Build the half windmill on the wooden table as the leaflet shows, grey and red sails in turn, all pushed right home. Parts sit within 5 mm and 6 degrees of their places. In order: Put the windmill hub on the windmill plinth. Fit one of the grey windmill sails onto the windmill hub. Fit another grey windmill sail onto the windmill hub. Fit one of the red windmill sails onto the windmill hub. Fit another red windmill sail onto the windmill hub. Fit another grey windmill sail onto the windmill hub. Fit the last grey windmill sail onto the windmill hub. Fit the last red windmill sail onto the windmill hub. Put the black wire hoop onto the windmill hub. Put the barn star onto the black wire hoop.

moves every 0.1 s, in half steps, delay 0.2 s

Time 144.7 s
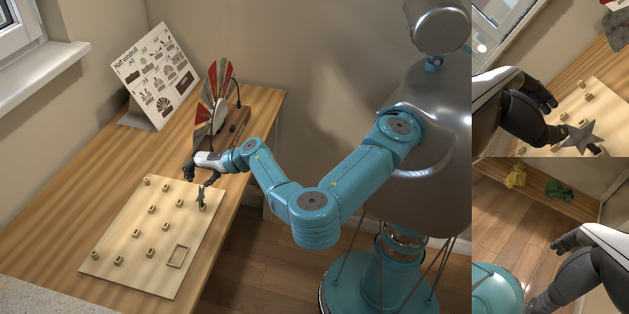C541 R612762515516591463412530537096t515488623i521606624m504606625e698712514 L475699453464593511588537472024t516473624i521435626m504435625e539647374

L500552500t499496500i500506500m500505500
L500536500t500494500i500507500m500505500
L500518500t500494500i500507500m500506500
Lt500494500i500507500m500506500
Lt500497499i500504498m500501499
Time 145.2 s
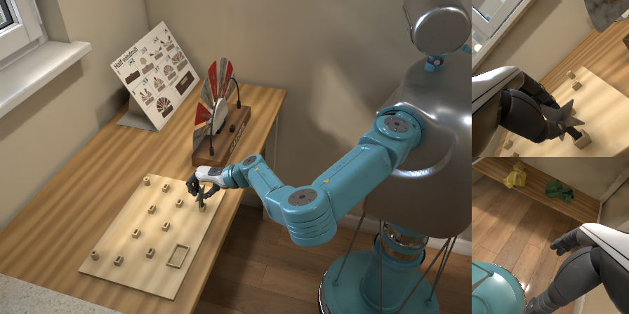C541 R612762515516591463412530537096t515488623i521606624m504606625e698712514 L474710453464593511588538472012t515468625i521442626m504441626e537647376

Lt501492497i500507497m500501498
Lt501487496i500509496m500503498
Lt502484495i499511496m500504498
hold
hold
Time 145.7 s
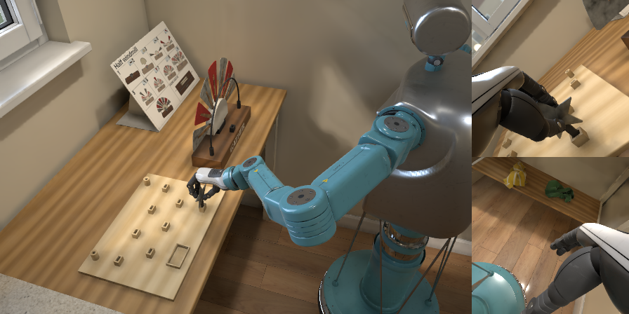C541 R612762515516591463412530537096t515488623i521606624m504606625e698712514 L475710453464593511588537472009t515467625i522444626m504443625e537647376

hold
L500498500
L500484500
L501466504
L508448521
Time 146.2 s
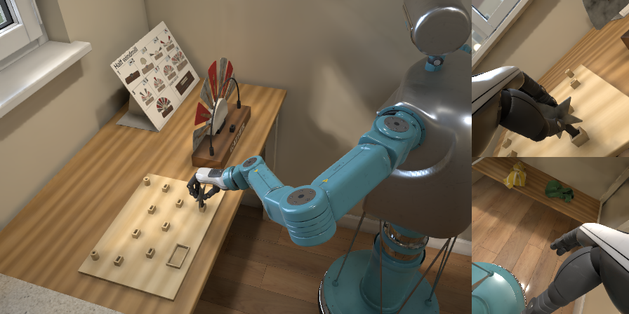C541 R612762515516591463412530537096t515488623i521606624m504606625e698712514 L475709453464593511588537472008t515467625i521444626m504443625e537647376

L518438541
L530442566
L540454582
L544468594500500502500e442478572
L544478596e441472586
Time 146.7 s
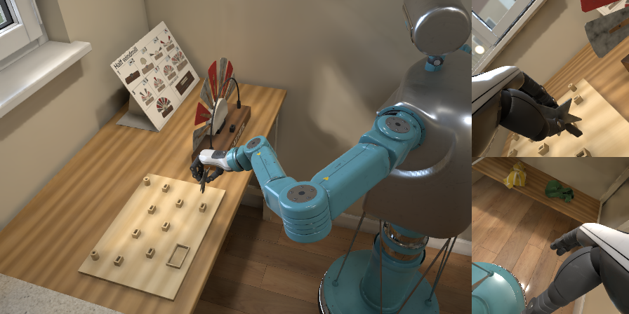C541 R612762515516591463412530537096t515488623i521606624m504606625e698712514 L480696463464593511588537472008t515466625i521445626m504443625e531645382

L546486597500500502500
L548494597
L547498599
L544500598500502502500e469490618
L543500600e479492620
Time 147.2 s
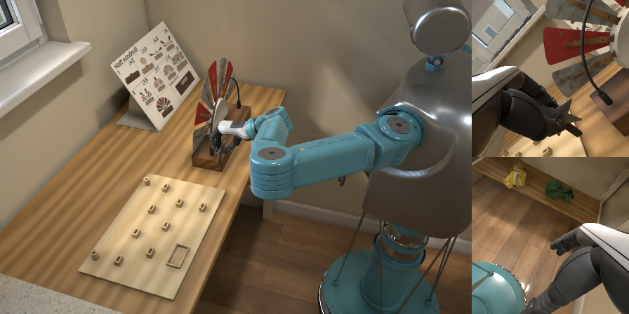C541 R612762515516591463412530537096t515488623i521606624m504606625e698712514 L492692489463592511588539472008t515467625i521445626m504443625e518640409

L539500601500500502500e490498620
L537500601e499502618
L533502602e508504612
L523502602e515506603
L512504599502502502500e521508594
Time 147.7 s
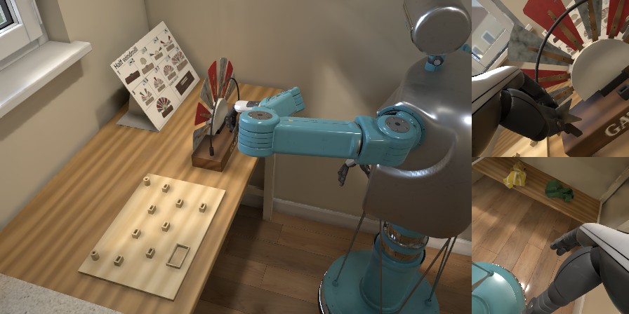C541 R612762515516591463412530537096t515488623i521606624m504606625e698712514 L503692518462592511587540472008t515467625i521445626m504443625e516640440

L493506585e519510570
L478506567e518508552
L471506540
L473504519
hold
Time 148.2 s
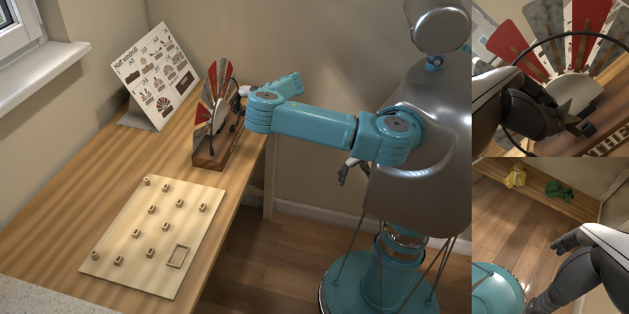C541 R612762515516591463412530537096t515488623i521606624m504606625e698712514 L502693538461592512587540472008t515467625i521445626m504443625e520641458

L494500501
hold
L498500498
L500500498500498500500
L500502500500494500500
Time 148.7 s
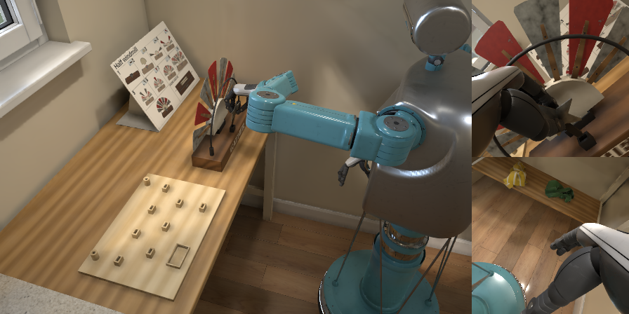C541 R612762515516591463412530537096t515488623i521606624m504606625e698712514 L499694539461591513587541471008t515467625i521445626m504443625e520642457

L500504500502492500500
L500510500502492500500
L500514500
L500516500500498500500
L498516500500498500500
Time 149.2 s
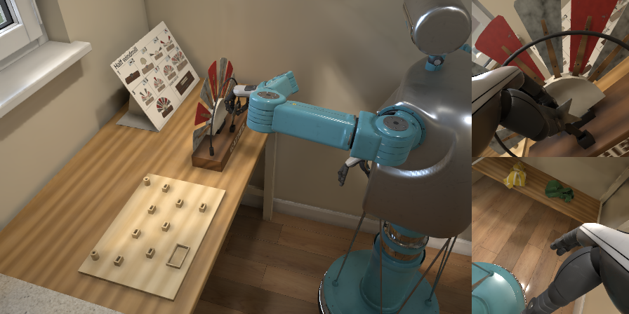C541 R612762515516591463412530537096t515488623i521606624m504606625e698712514 L499696539461591511588541477008t515467625i521445626m504443625e521644459

L498510500
hold
hold
L496506501
L492512503
L491516504
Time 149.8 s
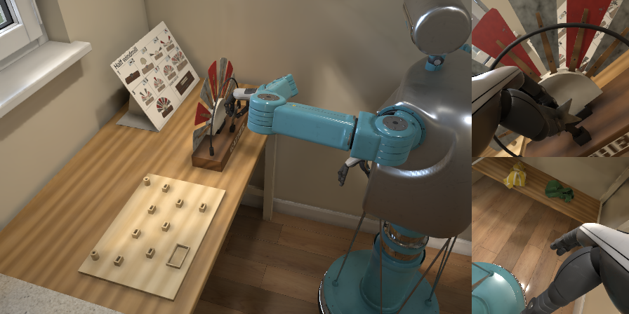C541 R612762515516591463412530537096t515488623i521606624m504606625e698712514 L499698539461591511588541477008t515467625i521445626m504443625e521645460

L492514503
L494508503
hold
hold
hold
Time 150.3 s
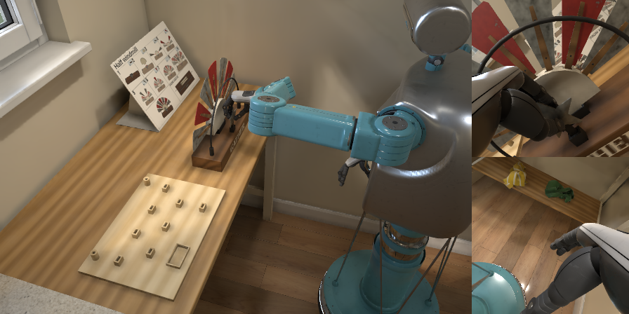C541 R612762515516591463412530537096t515488623i521606624m504606625e698712514 L497701540461591511589541477008t514466624i521444626m504443625e521647460

L498502500498500500500t502493498i500506498m500502499
L498502500496498503500t500501500i500501500m500501500
Li500499500m500499500
Lt500501500i500499500m500498500
Lt500502500i500498500m500497500
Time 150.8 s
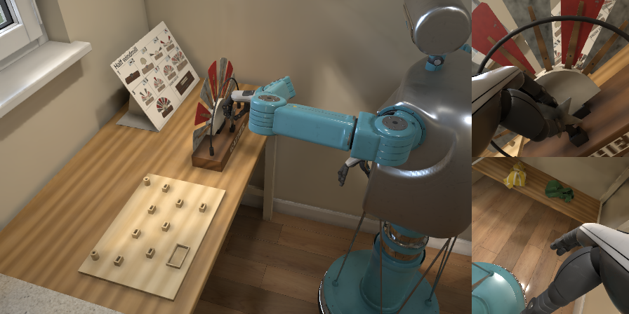C541 R612762515516591463412530537096t515488623i521606624m504606625e698712514 L497701540460591509588541477011t514468625i521443627m504442625e522647461

L500496500t500502500i500497500m500497500
L502484500t500507500i500490499m500494500
L504470499t501504500i500492499e497476496
L506456499t501502500
L509448496
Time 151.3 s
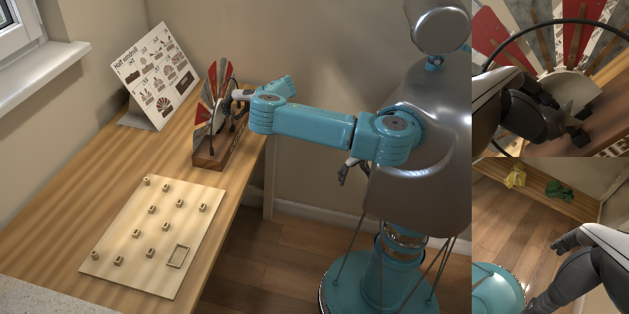C541 R612762515516591463412530537096t515488623i521606624m504606625e698712514 L497697540460591509588541477024t515474625i521434626m504435625e522645461

L522448478500500498500t500499500
L534452455
L536458432497502494500e484466448
L531466415496502491500e481470428
L513474404495502485500e479480408
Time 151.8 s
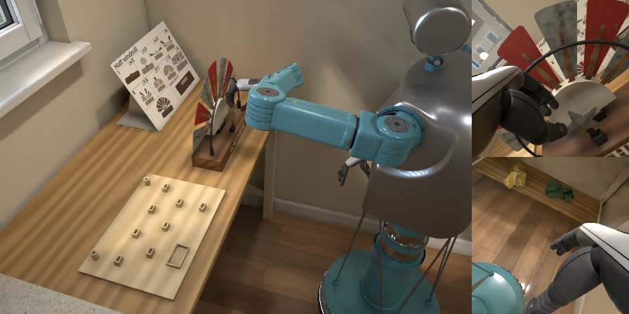C541 R612762515516591463412530537096t515488623i521606624m504606625e698712514 L504685531462592509589539476024t515473625i521433626m504434625e519637453

L494484399492502481500e483486395
L480490400492502477500e489492386
L476492401492502477500e499492386
L473496399494502479500
L474494403494502481500
